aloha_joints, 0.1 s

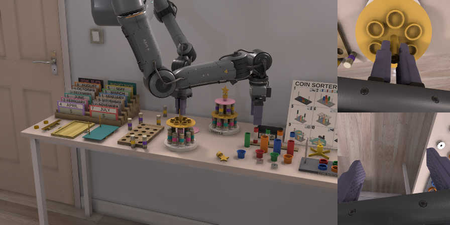R joints 13 -4 -21 89 6 -103 16, 483 -87 287, 0 0 -100, 0 100 0, 94. L joints 11 64 -71 116 -43 -46 -9, 184 290 171, 0 0 -100, 83 -56 0, 14. Torso joints 786. Base. Camera 309 -1626 824, -9 94 -32, 100 9 -1
[0.195, 1.119, -1.235, 2.024, -0.751, -0.809, -0.164, 0.15, 0.235, -0.067, -0.372, 1.547, 0.109, -1.792, 0.271, 1.00, 0.786, 0.000, 0.000, 0.000]

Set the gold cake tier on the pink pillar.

[0.180, 1.085, -1.251, 1.955, -0.682, -0.797, -0.232, 0.12, 0.235, -0.067, -0.372, 1.547, 0.109, -1.791, 0.270, 1.00, 0.786, 0.000, 0.000, 0.000]
